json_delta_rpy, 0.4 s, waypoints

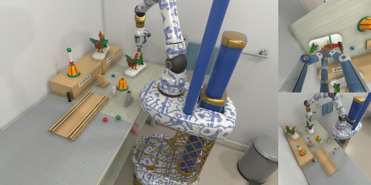R 386 -335 229, -2 -7 -100, 82 56 -6, 3, tips 0 -6 146, 9 4 146, -12 6 146. Base. Camera -36 857 766, 25 -75 -61, -93 -36 6

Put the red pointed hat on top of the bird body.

{"arm": {"position": {"x": 37.9, "y": -26.1, "z": -6.0}, "rotation": {"roll": -1.0, "pitch": -0.6, "yaw": -4.0}, "grip": 0.00, "thumb": {"thumb_x": 0.0, "thumb_y": 3.5, "thumb_z": -1.8}, "index": {"index_x": -5.9, "index_y": -2.7, "index_z": -3.0}, "middle": {"middle_x": 5.8, "middle_y": -2.9, "middle_z": -2.8}}, "base": {"forward": 0.0, "left": 0.1, "turn_left": 0.0}}
